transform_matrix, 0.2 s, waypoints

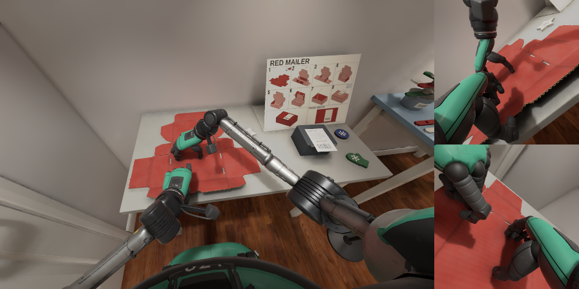R 476 43 17, 2 1 -100, 8 100 1, 68, tips 15 5 124, 21 88 126, 4 89 125, -12 89 122, -28 91 109. L 349 47 36, 24 -4 -97, -96 14 -24, 32, tips 16 -13 108, 16 -77 108, 6 -44 74, -10 -40 66, -21 -39 60. Base. Head -8 46. Camera 116 -11 536, 62 -10 -78, -14 -99 1
right matrix: -0.997 0.077 0.021 0.476 0.077 0.997 0.006 0.043 -0.020 0.008 -1.000 0.017; gripper: 0.068; thumb: 0.015 0.005 0.124; index: 0.021 0.088 0.126; middle: 0.004 0.089 0.125; ring: -0.012 0.089 0.122; little: -0.028 0.091 0.109
left matrix: -0.149 -0.959 0.241 0.349 -0.989 0.145 -0.035 0.047 -0.001 -0.244 -0.970 0.036; gripper: 0.032; thumb: 0.016 -0.013 0.108; index: 0.016 -0.077 0.108; middle: 0.006 -0.044 0.074; ring: -0.010 -0.040 0.066; little: -0.021 -0.039 0.060
base: 0.000 0.000 0.000
head: -0.140 0.802

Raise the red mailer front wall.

right matrix: -0.997 0.076 -0.003 0.472 0.076 0.997 -0.003 0.041 0.003 -0.003 -1.000 -0.002; gripper: 0.053; thumb: 0.021 0.010 0.125; middle: 0.005 0.091 0.127
left matrix: -0.150 -0.928 0.342 0.373 -0.989 0.141 -0.049 0.048 -0.002 -0.345 -0.939 0.053; gripper: 0.025; thumb: 0.015 -0.020 0.105; index: 0.016 -0.078 0.107; little: -0.021 -0.040 0.060
